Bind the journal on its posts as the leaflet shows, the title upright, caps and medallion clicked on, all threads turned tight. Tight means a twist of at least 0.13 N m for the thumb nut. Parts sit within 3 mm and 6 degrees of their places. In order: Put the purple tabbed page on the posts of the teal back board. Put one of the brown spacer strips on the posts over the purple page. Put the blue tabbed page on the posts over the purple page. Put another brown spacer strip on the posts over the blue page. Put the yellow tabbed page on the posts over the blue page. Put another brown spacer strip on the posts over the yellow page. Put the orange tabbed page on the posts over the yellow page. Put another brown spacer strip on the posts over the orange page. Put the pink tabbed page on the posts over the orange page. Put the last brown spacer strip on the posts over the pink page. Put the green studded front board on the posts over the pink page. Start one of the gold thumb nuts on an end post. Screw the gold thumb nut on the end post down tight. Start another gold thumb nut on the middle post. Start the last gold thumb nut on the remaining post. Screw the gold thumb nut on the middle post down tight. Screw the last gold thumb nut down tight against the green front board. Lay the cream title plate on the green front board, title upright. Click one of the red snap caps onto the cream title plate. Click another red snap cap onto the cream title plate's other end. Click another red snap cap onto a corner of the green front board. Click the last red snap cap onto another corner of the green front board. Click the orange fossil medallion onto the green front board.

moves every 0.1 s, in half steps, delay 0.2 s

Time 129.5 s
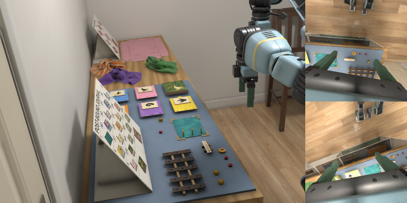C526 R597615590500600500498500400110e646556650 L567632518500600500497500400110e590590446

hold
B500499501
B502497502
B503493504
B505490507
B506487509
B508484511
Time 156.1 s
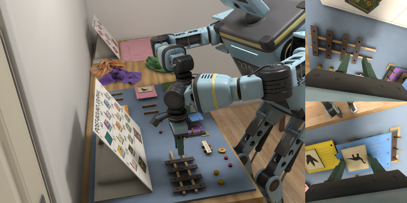C526 R518675584500600500514500401067e497621659 L505672506500600500487500599036e579605488

R500500482 L498512500
R499500466 L498524500
R500502458 L498534500
R500502458 L498536500
R501504468 L498532500
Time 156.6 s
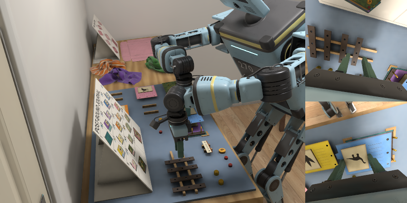C526 R518675580500600500514500401067e497621655 L505675506500600500487500599036e579606488

R500506478 L498526500
R499506488 L500518500
R500506496 L500512500
R500508498 L500506500
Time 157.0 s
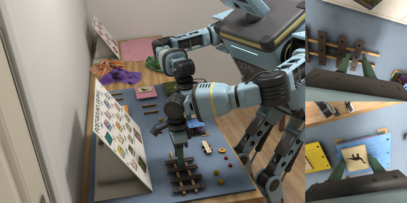C526 R518676573500600500514500401067e498622648 L504682506500600500487500599036e578610489

R500508500 L500504500500500500474
R500510500
R500514500 L500500500
R500516500
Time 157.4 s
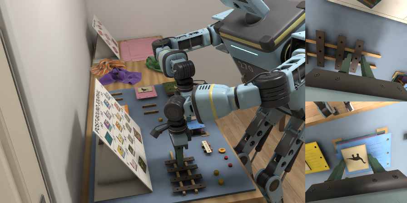C526 R518678573500600499514499401067e498623648 L504683506500600500487500599019e578611489

R500512500
hold
R500504500
hold
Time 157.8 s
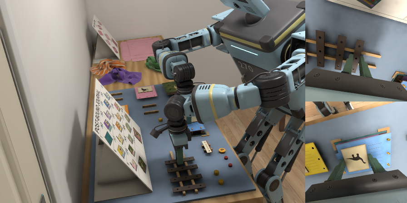C526 R518680573500600499514499401067e499624648 L504683506500600500487500599019e578611489

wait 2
R498504500
hold
R500502498
hold
R502502498
R504502500
R504504502e500492496
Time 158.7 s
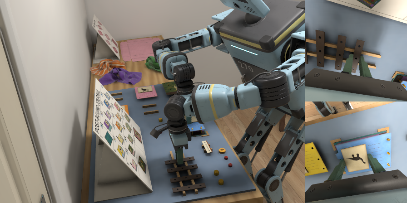C526 R518680573500600499514499401067e499624648 L504683506500600500487500599019e578611489

R502504504502500500500
R500502504
R496500502
hold
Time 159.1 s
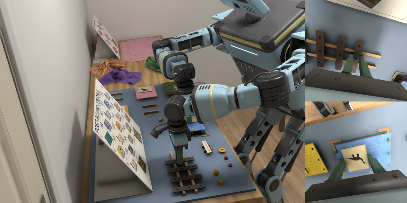C526 R519681573500600500514499401067e499623648 L504683506500600500487500599019e578611489

R496500500
R498500498
R500500498
R502500498
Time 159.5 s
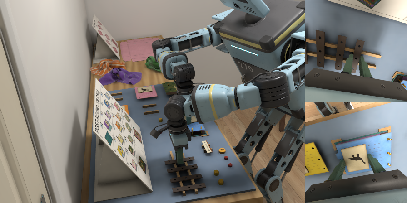C526 R518681573500600500514500401067e499623648 L504683506500600500487500599019e578611489

hold
R502500500
hold
hold
R500508500 L500494500
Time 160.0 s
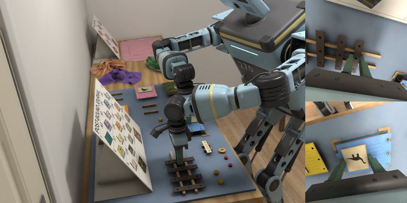C526 R518681573500600500514500401067e499623648 L504683506500600500487500599019e578611489

R500514500 L500484500
R500516500 L502472504
R500514500 L505464508
R500510500 L507470515
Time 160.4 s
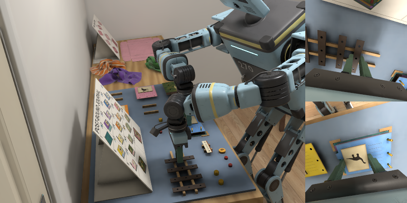C526 R518683573500600500514500401067e499624648 L504680506500600500487500599019e578609488

R500506500500500500513 L510480523
L517490531
R500500500 L519496536
R500492500 L519500538
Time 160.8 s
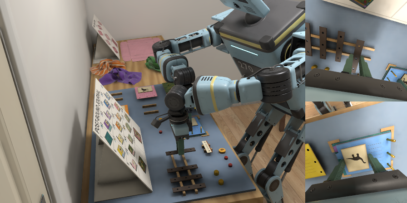C526 R518685573500600500514500401080e499625648 L507675511500600500487500599019e580606487

R500482502 L519500536
R501466510 L521500536
R500456520 L521500538
R497460536 L520500540e498492502
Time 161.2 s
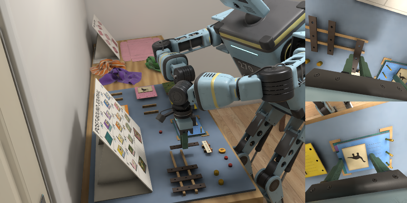C526 R518681574500600500514500401080e498623649 L512675519500600500487500599019e580605487

R499472554 L520500540e498492502
R496482573 L519500538e498494502
R495488587 L521500538e498496502
R496492593 L519500538e496492504
